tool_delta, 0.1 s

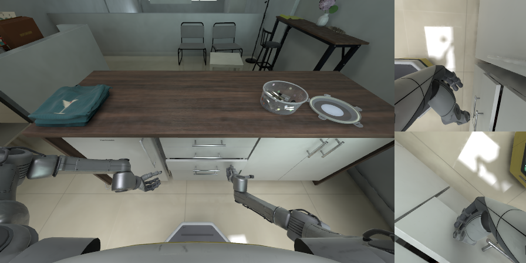R 254 919 442, -5 27 96, 1 96 -27, 6, tips 17 39 135, 25 61 136, 6 61 135, -11 62 131. L -237 778 320, 71 41 57, 32 -91 25, 61, tips 12 -12 134, 25 -90 135, 7 -89 135, -12 -90 131. Base. Head 0 49. Camera 1379, 0 75 66, 100 0 0

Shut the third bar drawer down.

R500497510500500500504t499497501i500500500m500500500r500500500 L500500500500500500499t501499500i500500500m500501500r500500500 B500500500 E500500
